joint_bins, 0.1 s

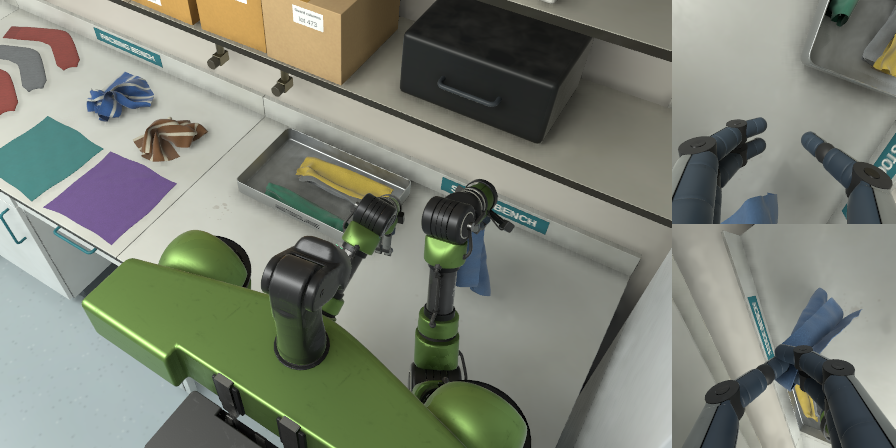R joints -30 35 119 -33 -88 -161, 629 -14 384, 51 1 -86, -85 14 -50, 0, tips 0 -4 144, 12 0 145, -12 4 147. L joints -5 17 110 -13 -78 -163, 631 201 154, 17 0 -98, 96 24 17, 34, tips 0 26 145, 12 -25 147, -12 -25 147. Torso joints 696. Base. Camera -272 -265 1437, 52 36 -77, 56 -83 -1

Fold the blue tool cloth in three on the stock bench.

123 130 123 124 129 131 0 128 128 128 128 128 128 128 128 128 133 127 131 129 126 128 69 128 128 128 128 128 128 128 128 128 128 128 128 128
